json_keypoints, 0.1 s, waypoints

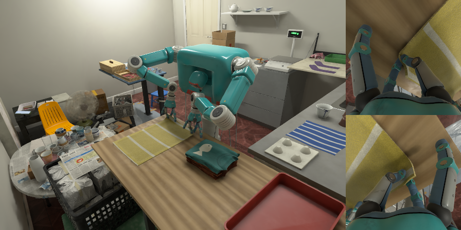R 238 -178 31, 25 0 -97, -97 0 -25, 0, tips 0 -1 124, 76 0 121, 0 7 125, -75 0 122. L 251 81 29, 25 1 -97, 97 0 25, 0, tips 0 1 124, 75 0 122, 0 -7 125, -76 0 122. Base. Camera 1027 943 760, -53 -71 -46, -78 62 -7
{"right": {"points": [208.3, -177.2, 147.2, 247.9, -177.7, 33.5, 228.5, -177.7, 28.5], "thumb": [0.0, -1.2, 123.7], "index": [76.1, 0.0, 121.4], "middle": [0.0, 6.7, 124.6], "ring": [-75.4, 0.0, 121.7]}, "left": {"points": [221.1, 79.8, 145.1, 260.4, 81.0, 31.3, 241.0, 80.9, 26.4], "thumb": [0.0, 1.4, 123.6], "index": [74.9, 0.0, 121.9], "middle": [0.0, -6.7, 124.7], "ring": [-75.8, 0.0, 121.7]}, "base": [0.0, 0.0, 0.000]}

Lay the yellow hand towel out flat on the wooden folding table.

{"right": {"points": [208.0, -176.9, 147.4, 246.9, -177.7, 33.4, 227.5, -177.8, 28.5], "thumb": [0.0, 27.8, 98.4], "index": [75.8, 0.0, 121.5], "middle": [0.0, -32.2, 85.6], "ring": [-75.5, 0.0, 121.6]}, "left": {"points": [218.4, 79.5, 143.9, 258.6, 80.9, 30.4, 239.2, 80.9, 25.3], "thumb": [0.0, -27.3, 98.9], "index": [75.0, 0.0, 121.8], "middle": [0.0, 33.9, 84.7], "ring": [-76.2, 0.0, 121.7]}, "base": [0.0, -0.1, 0.001]}
